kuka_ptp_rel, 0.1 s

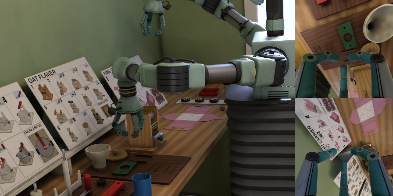R joints 128 36 -99 67 -123 131 48, 573 -299 421, 23 -3 -97, -42 90 -13, 42, tips 0 -29 147, 25 15 147, -25 15 147. L joints 99 47 -99 96 -118 105 21, 521 271 127, 0 0 -100, 100 9 0, 26, tips 0 21 133, 18 -10 132, -18 -11 133. Torso joints 376. Base. Camera 17 1798 670, 27 -93 -25, -96 -25 -9

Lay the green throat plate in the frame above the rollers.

R: GRIP(41.5)
L: PTP_REL {A1 -1.06, A2 0.45, A3 -0.35, A4 -0.21, A5 -0.14, A6 -1.33, A7 -1.89}
L: GRIP(25.8)
